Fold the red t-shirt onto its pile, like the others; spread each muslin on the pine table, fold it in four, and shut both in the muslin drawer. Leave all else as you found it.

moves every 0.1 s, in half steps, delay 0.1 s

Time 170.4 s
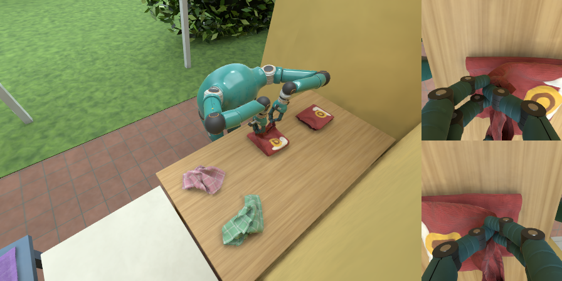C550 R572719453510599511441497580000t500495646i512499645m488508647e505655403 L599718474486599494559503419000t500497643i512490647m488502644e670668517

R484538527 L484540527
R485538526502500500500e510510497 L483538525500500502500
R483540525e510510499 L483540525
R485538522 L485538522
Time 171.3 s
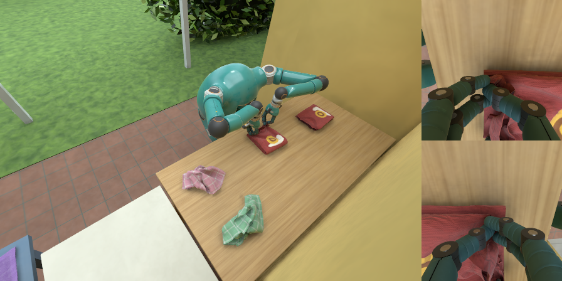C550 R566732461509599513440495580000t500495646i512499645m488508647e509660401 L594731482485599495559505419000t500497643i512490647m488502644e670675515

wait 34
Rt500514492i500494496m500488494 Lt500479485i500523488m500515491
Rt500503496i500504499m500496497 Lt500495494i500512494m500502497
Rt500491499i500514501m500506499 Lt500514501i500498499m500487502
Rt500487500i500517502m500509500 Lt500521503i500493500m500482503
Rt500486501m500510501 Lt500522504i500490501
Rt500493501m500506501 Lt500513503i500493501
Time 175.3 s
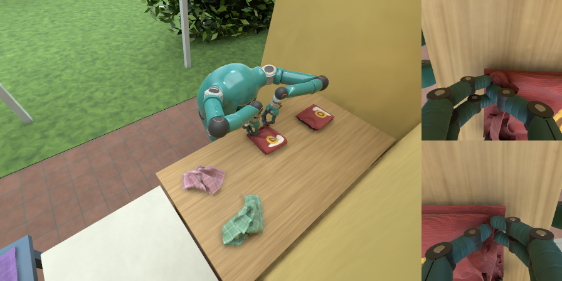C550 R566731461509599513440495580005t500488645i512509645m488512646e509660401 L594731482485599495559505419000t500506643i512489646m488495644e670675515

Rm500502500
hold
Lt500499500
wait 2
Li500501500
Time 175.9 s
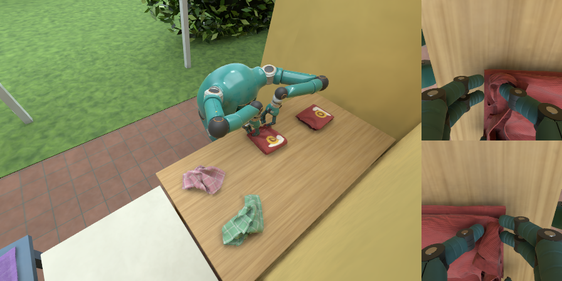C550 R566731461509599513440495580019t500481645i512517647m488517646e509660401 L594731482485599495559505419018t500518645i512483647m488483647e670675515

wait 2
R495498505505500503500 L497496506505502503500
R489494510507498505500 L494494513509502505500
R489492512509498505500 L494492515509502507500
R489492510509498505500 L494490515507502507500
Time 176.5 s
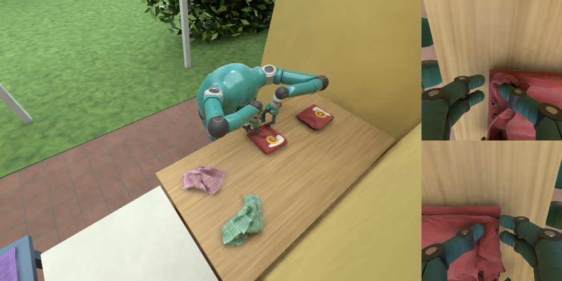C550 R565731462507598516440492580019t500481645i512517647m488517646e508660401 L593730484483599498558509419018t500518645i512483647m488483647e671675515

R491490509506500503500 L496490513505502505500
R491488509504500501500 L495488511
R491486507504498501500 L495486511502500502500
R491484507 L495486509503500504500
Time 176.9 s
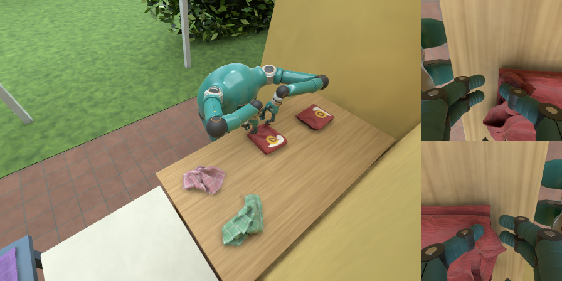C550 R563728464505598521440486579019t500481645i512517647m488517646e506660401 L591728487479598502556514418018t500518645i512483647m488483647e671674517

R493484507502500502500 L497484508503500504500
R495482507504500501500 L497482508502500502500
R495480505 L497482506502500502500
R494478503502500502500 L497482505503502504500
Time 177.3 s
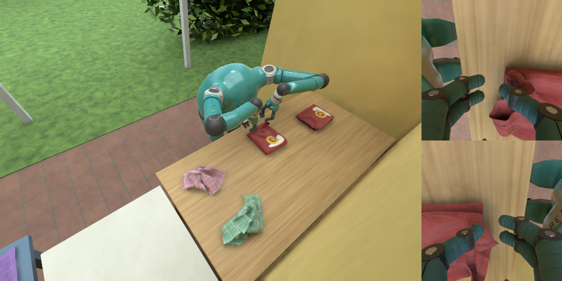C550 R561724466504597523440483578019t500481645i512517647m488517646e505658402 L591724489477597504556516419018t500518645i512483647m488483647e671673518

R494478503504500501500 L499480504503502504500
R499478504 L501478504
R498486502 L500486502502500502500
hold
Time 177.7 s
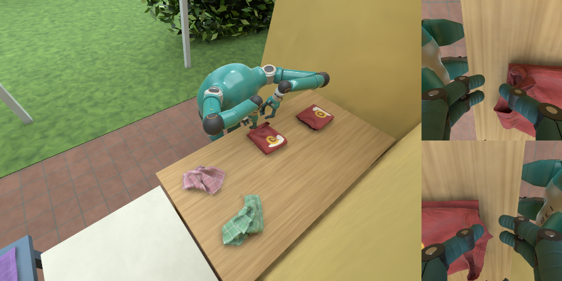C550 R560720467503597525440482578019t500481645i512517647m488517646e503656402 L590720490475597505555518419018t500518645i512483647m488483647e671671519

hold
R500500500
R502498498t500496500i500505500m500504500 L502500498
R512494482498500500500t500488500i500513500m500513500 L506498487497500496500
R524490466496500501500t500484500i500516500m500516500 L513494476497498494500
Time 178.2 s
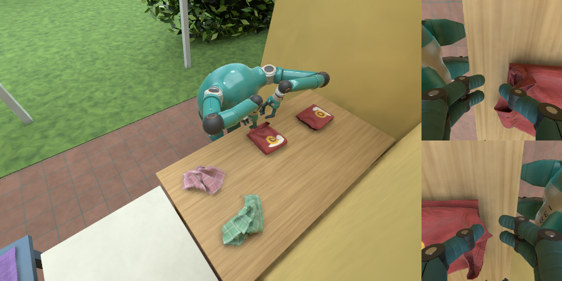C550 R560719466503597525440482578020t500480645i512518647m488518646e503656402 L590720490475597506555519419018t500518645i512483647m488483647e671671519

R528492458494500501500e502492502 L514494472497498494500
R526494458494500499500i500507500m500507500e502496502 L514496472497498494500
R527494460494500499500e504500499 L515496474497500494500
R529496460494500499500e508502499 L515498474497500494500
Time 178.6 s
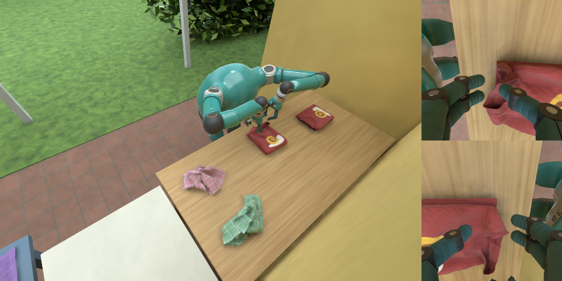C550 R566718458503598522440484578051t500465646i512533647m488533646e503656402 L593719484479598504557515419018t500518645i512483647m488483647e671670517

R529498460494500499500e510500501 L515500474495498495500
R527498462494502499500 L513500474495498495500
R527500462492502499500 L513498476497500494500
R529502462492500499500 L513500476497500494500
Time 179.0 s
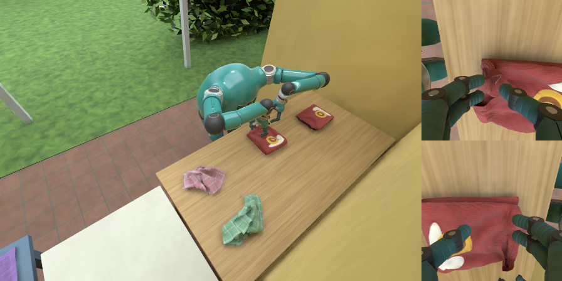C550 R572717450504598518440488579052t500465646i512534647m488534646e505656402 L597718478482598501558511419018t500518645i512483647m488483647e670669516

R527506462492500499500 L513504476
R527508462 L513506476499500496500
R529510462494500499500 L513508476499498496500
R529514462492500499500 L513510478497500496500
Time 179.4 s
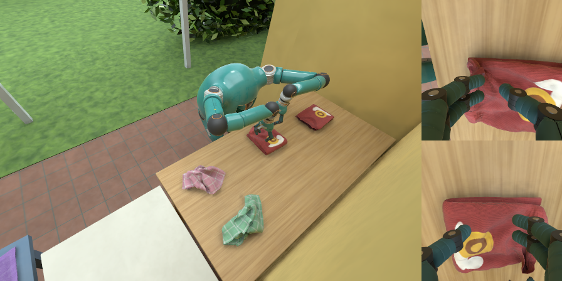C550 R578718441504599513440492580052t500465646i512534647m488534646e508657402 L600719473486599500558508419018t500518645i512483647m488483647e669670514

R529518464492502501500 L513512478
R527520464492502501500 L513512478498500498500
R527522464492500499500 L511512478497498496500e497502494
R526520466492500499500 L509514481e497496496
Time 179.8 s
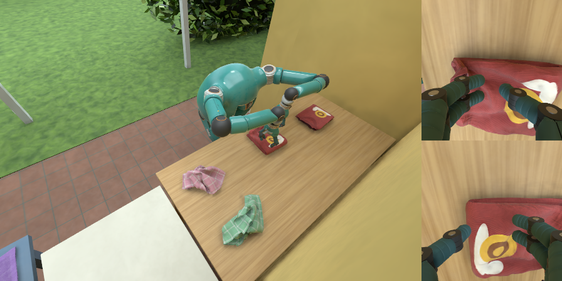C550 R585722433504600507441496580052t500465646i512534647m488534646e513659402 L603721468488599499558506419018t500518645i512483647m488483647e669671513

R517512479 L506508487e495500495
R507504493
hold
hold
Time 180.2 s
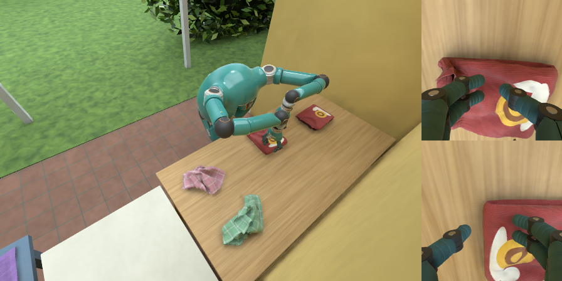C550 R588725428504600504440499580052t500465646i512534647m488534646e515660402 L604723465489599498559505419018t500518645i512483647m488483647e669671512

R500508500t500504500i500496500m500496500 L500506502
R502514498t500505500i500495500m500495500 L500510502
R502518498t500505500i500495500m500495500 L498512502
R502518498498500500500t500502500i500498500m500499500 L498512502
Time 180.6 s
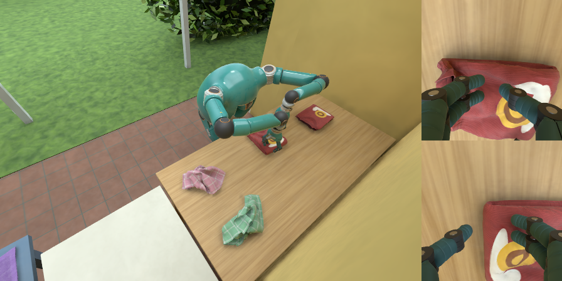C550 R588726428504600504440499580047t500467646i512531647m488532647e516661402 L604724466489599498559505419018t500518645i512483647m488483647e669672513

R502518498t500507498i500494499m500495499 L498512502
R502518498498500502500t500503499i500497499m500498499 L498512500
R501518496t500509498i500493499m500493499e506500501 L498510500
R501518496t500498501i500501501m500500501 L498510500
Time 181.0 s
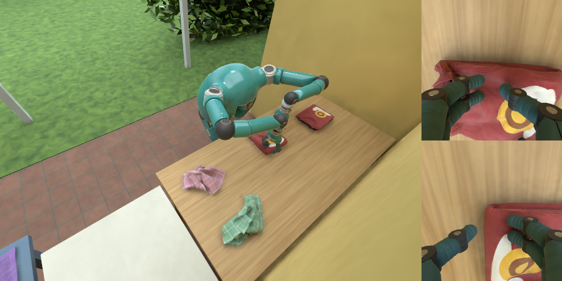C550 R589730428503600503440500580037t500473644i512526646m488527646e517663401 L604727466489599498559505419018t500518645i512483647m488483647e669673512

R501516496498502500500i500502501 L498510502
R501518496 L498512502
R502520498 L500512502
R502518498m500501500 L500512500
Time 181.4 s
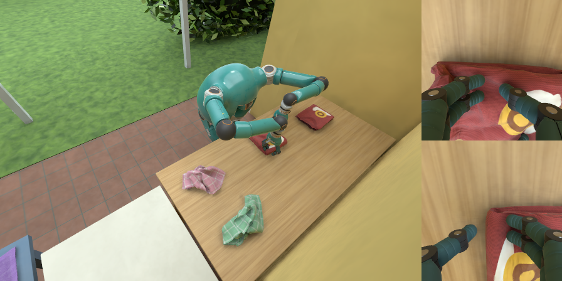C550 R589734427503600502441500581038t500472645i512527647m488527647e518664401 L603729466489599498559505419018t500518645i512483647m488483647e669675512

hold
R500504500i500501500
R500502500498500502500
hold
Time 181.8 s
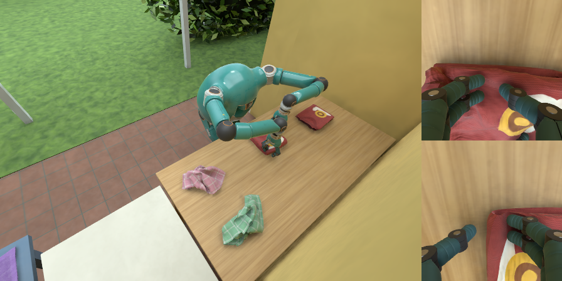C550 R589736427503600502441500581039t500471645i512527647m488527647e518665401 L603731466489599498559505419018t500518645i512483647m488483647e669676512

Ri500502500 L500500500
Rm500501500 L498500502
L493502509
L488504516502500500500
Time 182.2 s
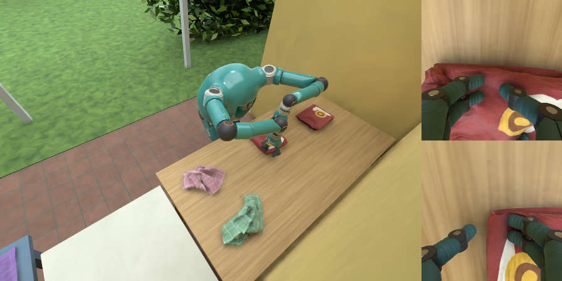C550 R589736427502600501441500581039t500471645i512527646m488528647e519665401 L603731467489599498559505419018t500518645i512483647m488483647e669676512

L487504520
L485504520502502502500
L485504520
L485504520502500502500
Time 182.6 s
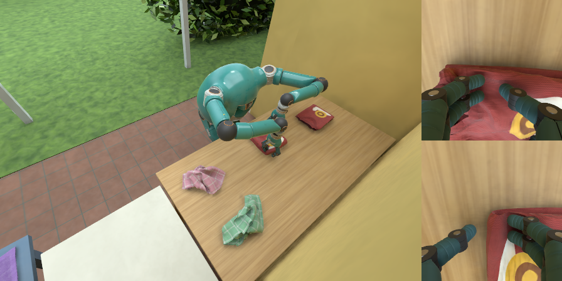C550 R589736427502600501441500581039t500471645i512528646m488528646e519665401 L600731471489599499559506419018t500518645i512483647m488483647e669676512

L484504518502500502500
L484504518504500501500
L484502518505500503500
L484502518505500503500
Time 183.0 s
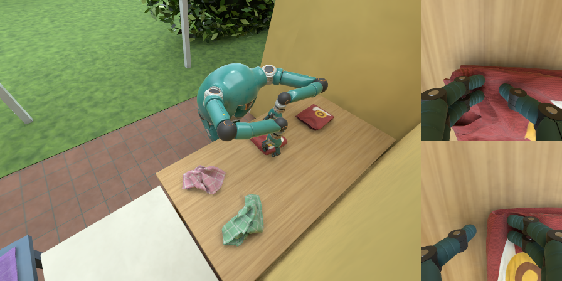C550 R589736427502600501441500581039t500471645i512528646m488528646e519665401 L597732475488599501558508419018t500518645i512483647m488483647e669677511

L485502520505500503500
L485502520505502503500e497498496
Ri500502501 L484504518505502503500e497496496
L484504518
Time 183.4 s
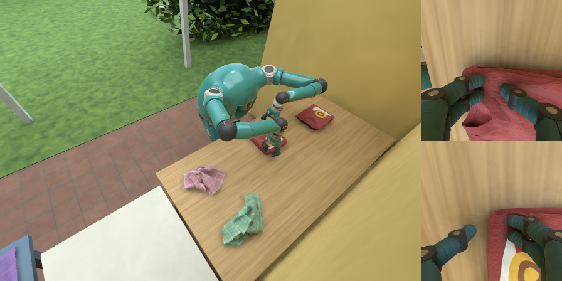C550 R589736427502600501441500581039t500471645i512528646m488528646e519665401 L593733479485599504558512419018t500518645i512483646m488483647e668677510

L484504518505500503500
L484506518507500505500
L484508518506500503500
L486508518505500503500
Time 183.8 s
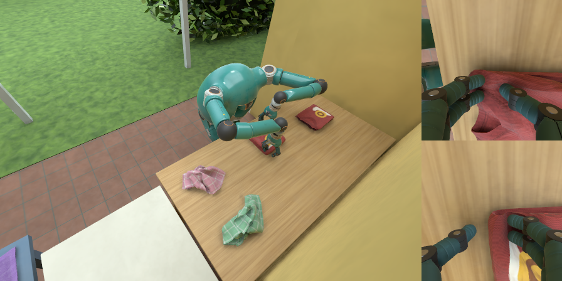C550 R589736427502600501441500581040t500471645i512528647m488528646e519665401 L590734483483598507557516420019t500519646i512483646m488483647e668678509

Ri500501501 L491506511
L497502505502500502500
Rm500498500
Ri500501500
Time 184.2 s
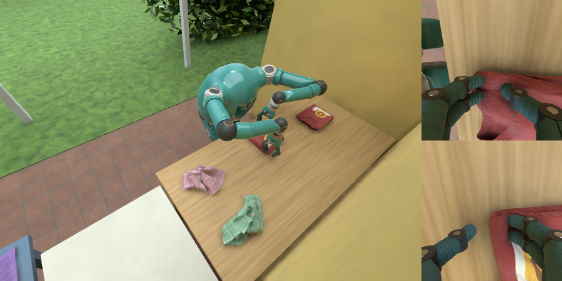C550 R589736427502600501441500581040t500471645i512528647m488529647e519665401 L588735485481598509557519420020t500520646i512483646m488483647e667679509

Lt500497499
Rm500497500
L502490500t500506499i500491500m500491500
L504470499500500498500t500510499i500489500m500489500
Rm500497500 L506458497498500498500t500510499
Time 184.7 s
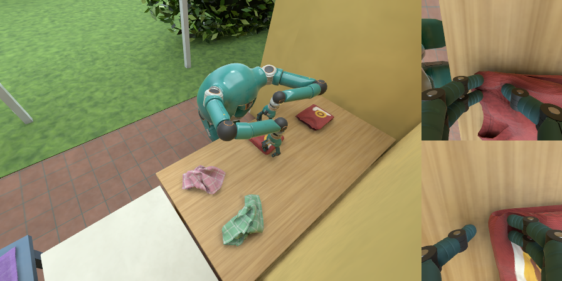C550 R589736427502600501441500581040t500471645i512528647m488529647e519665401 L588733485481598510557519420027t500523645i512479647m488479647e667678509

L507460493
L511466490498500498500t500501500
Ri500502500 L514472484495500497500
L519476477495500497500
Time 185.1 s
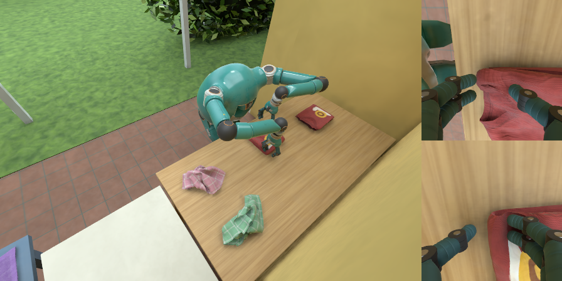C550 R589736427502600501441500581039t500471645i512528647m488528647e519665401 L589725484482598508557517420041t500530645i512473647m488472647e668673510

L522478469495500497500
L525480464495500497500
L529484462494500497500
L531488459494498497500
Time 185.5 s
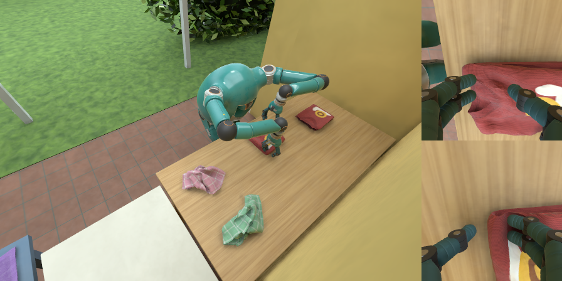C550 R589736427502600501441500581039t500471645i512528646m488528647e519665401 L595720477485599504557512419040t500529645i512472647m488472647e668670511

L529492460495498495500
L527496462495500495500
L525500464
L526502466497500496500
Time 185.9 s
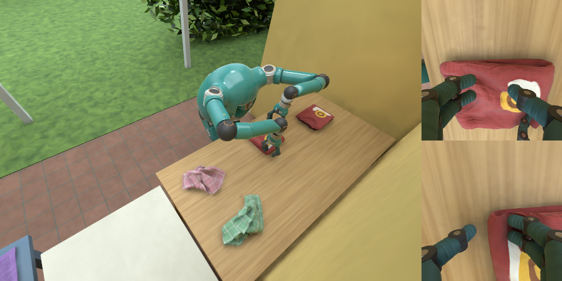C550 R589736427502600501441500581039t500471645i512528646m488528647e519665401 L601719469488599501558508419040t500529645i512472647m488472647e668670512

L523504464497500494500
L523504464
L523506464497498496500e497494496
Ri500501501m500499499 L525510464497498494500e495498493
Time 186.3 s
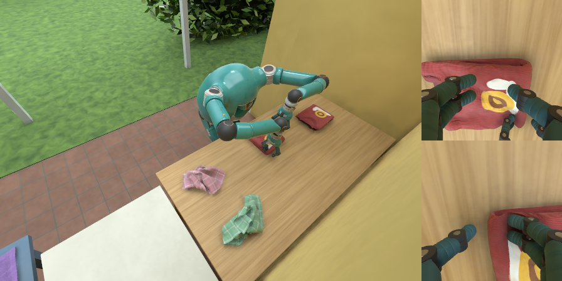C550 R589736427502600501441500581039t500471645i512528646m488527647e519665401 L607719461490600500558505419040t500529645i512472647m488472647e668671510

L525512464497500494500e497506492
L523514464497500496500e497508492
Ri500502501 L523518462497500496500
L520514471497500496500
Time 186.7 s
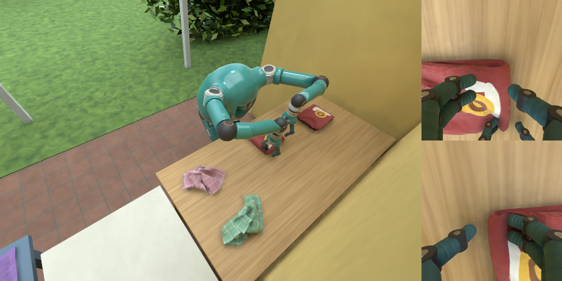C550 R589736427502600501441500581039t500471645i512528647m488527646e519665401 L613722453494600498559502419040t500529645i512472647m488472647e667671509

L510508486
hold
Rm500500501
hold
Ri500502500
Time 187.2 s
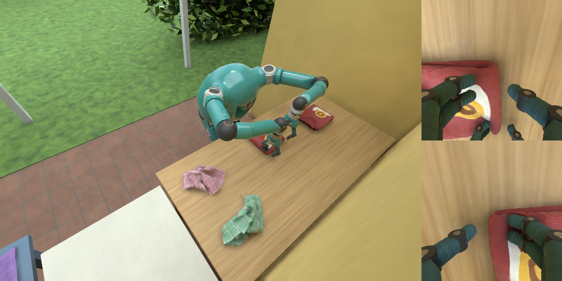C550 R589736427502600501441500581039t500471645i512528647m488528647e519665401 L615724451495600497559500419040t500529645i512472647m488472647e666672508

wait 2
L497510496
R500504500 L497520492500500498500
Ri500501500 L497524492
L497524492502500498500
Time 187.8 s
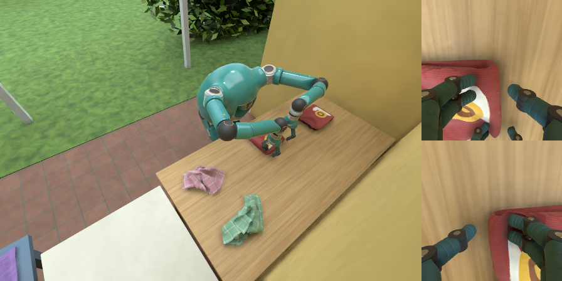C550 R589736427502600501441500581039t500471645i512528647m488528647e519665401 L614726450496600497559500419040t500529645i512472647m488472647e666673507

L499524494502498498500
R500504498 L499524496
L500526498
L500526500
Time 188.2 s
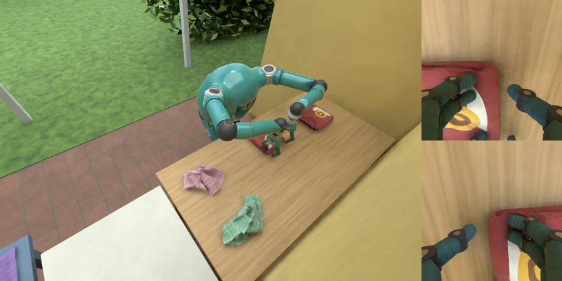C550 R589736427502600501441500581039t500471645i512528646m488527647e519665401 L614732449497600498559500420040t500529645i512472647m488472647e665676505

Ri500501501 L500524500
L500522500
L500514500
hold
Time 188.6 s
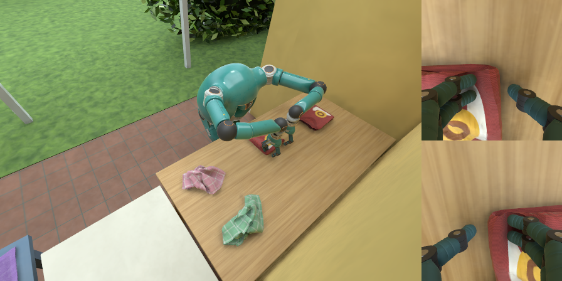C550 R589736427502600501441500581039t500471645i512528647m488527647e519665401 L614736449497600498559500420040t500529645i512473646m488473647e665679505

Rm500501500
hold
Rt500502500i500498501m500497500 L500504500500500498500t500499500i500502500m500502500
Rt500505500i500495500m500495500 Lt500496500i500504500m500505500
Ri500495500
R500506498t500505500i500494500m500495500 L502504498t500496500i500504500m500505500
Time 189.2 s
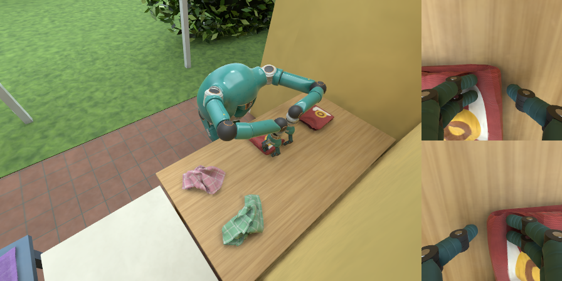C550 R589736427501600502441500581034t500474645i512526647m488526647e519665401 L614736449498600498559500419035t500527645i512475646m488475646e665679505

Rt500505500i500494500m500495500 Lt500496500i500504500m500505500
Rt500505500i500495500m500495500 Lt500496501i500504501
Rt500505500i500495500m500495500 Lt500496501m500505500
Rt500505500i500495500m500495500 Lt500496500i500504500m500505500
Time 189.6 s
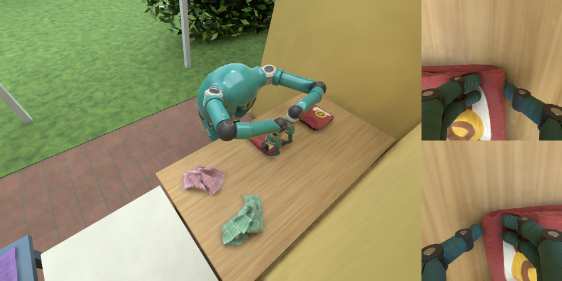C550 R589737427501600502441500581023t500480645i512520647m488521646e519665401 L614736449498600498559500419027t500522645i512478646m488479646e665679505

Rt500505500i500495500 Lt500495500i500505500m500505500
Rt500505500i500495500m500496500 Lt500495500m500505500
Rt500505500i500495500m500496500 Lt500495500i500504500m500505500
Rt500505500i500495500m500496500 Lt500494500i500504500m500505500
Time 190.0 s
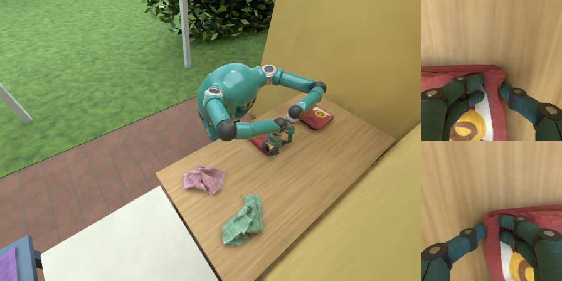C550 R589737427502600501441500581014t500485646i512516647m488517646e519665401 L614736449498600498559500419018t500518646i512482646m488483647e665679505

Rt500506500i500495500m500495500 Lt500494500i500505500m500506500
Rt500506500i500494500m500495500 Lt500494500m500506500
Rt500507499m500494500 Lt500493499i500504500m500506499
Rt500506498i500496499m500496499 Lt500493499i500505500m500506499
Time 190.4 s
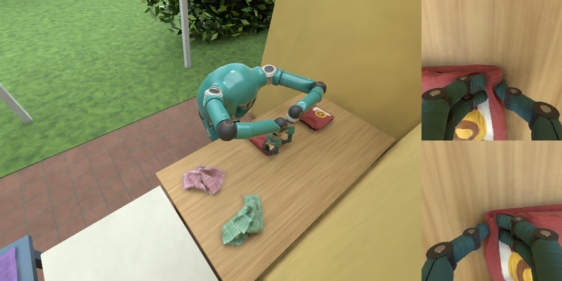C550 R589736427502600501441500581009t500488647i512513647m488515647e519665401 L614736449498600498559500419009t500513646i512485647m488488647e665679505

Rt500513494i500491496m500491496 Lt500499499i500505500m500506499
Rt500519491i500486494m500486494 Li500506500m500506500
Rt500520490i500485494m500485494 Lt500499499i500507499m500506499
Li500507499m500507499
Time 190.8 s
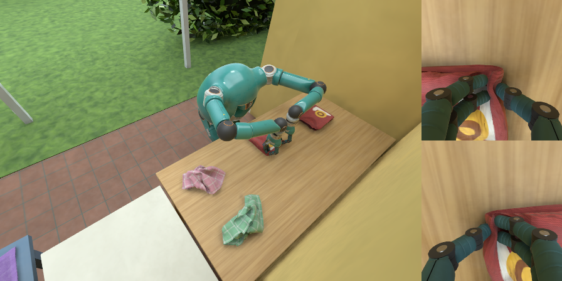C550 R589737427502600501441500581003t500492646i512511646m488513646e519665401 L614736449498600498559500419007t500513646i512488647m488492648e665679505

Li500502499m500507499
Li500503499m500503499
Lt500489496i500508497m500508496
Lt500483492i500513495m500512493
Lt500480490i500514493m500515492
